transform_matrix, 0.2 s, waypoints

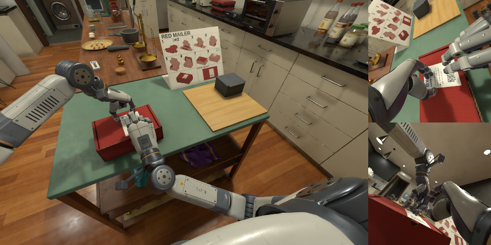R 526 -11 908, 95 7 -30, 30 2 95, 17, tips 15 35 122, 24 66 125, 6 66 125, -10 40 66, -21 39 60. L 603 13 877, -6 14 -99, -40 90 15, 33, tips 15 -23 125, 24 -72 126, 6 -71 126, -10 -40 66, -22 -39 59. Base. Camera 120 -32 1288, 64 -28 -72, -40 -91 0
right matrix: -0.075 0.302 0.950 0.526 0.997 0.024 0.072 -0.011 -0.001 0.953 -0.303 0.908; gripper: 0.017; thumb: 0.015 0.035 0.122; index: 0.024 0.066 0.125; middle: 0.006 0.066 0.125; ring: -0.010 0.040 0.066; little: -0.021 0.039 0.060
left matrix: -0.913 -0.403 -0.062 0.603 -0.407 0.903 0.136 0.013 0.001 0.149 -0.989 0.877; gripper: 0.033; thumb: 0.015 -0.023 0.125; index: 0.024 -0.072 0.126; middle: 0.006 -0.071 0.126; ring: -0.010 -0.040 0.066; little: -0.022 -0.039 0.059
base: 0.000 0.000 0.000

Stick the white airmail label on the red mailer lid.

right matrix: -0.075 0.306 0.949 0.531 0.997 0.024 0.071 -0.011 -0.001 0.952 -0.307 0.904; gripper: 0.024; thumb: 0.015 0.028 0.124; index: 0.024 0.067 0.125; middle: 0.006 0.067 0.125
left matrix: -0.911 -0.405 -0.074 0.605 -0.412 0.898 0.157 0.016 0.003 0.174 -0.985 0.866; gripper: 0.039; index: 0.023 -0.080 0.127; middle: 0.006 -0.075 0.127; ring: -0.010 -0.040 0.065; little: -0.022 -0.040 0.058
